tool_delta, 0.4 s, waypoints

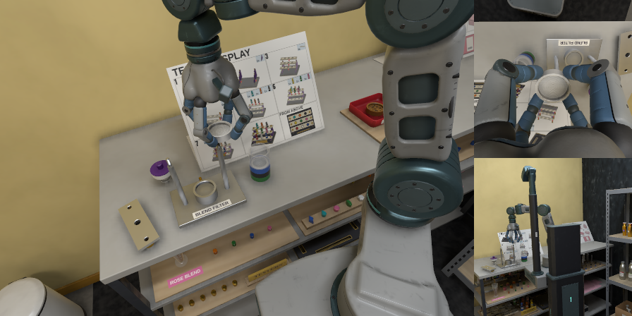R -74 341 445, 1 100 0, -92 1 40, 50, tips 0 -34 157, 34 0 157, 0 35 157, -35 0 157. Base. Camera 553, -7 69 72, 99 11 0

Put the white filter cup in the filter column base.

R542547506499500499486t500512496i481500493m500481493r519500493 B500500500
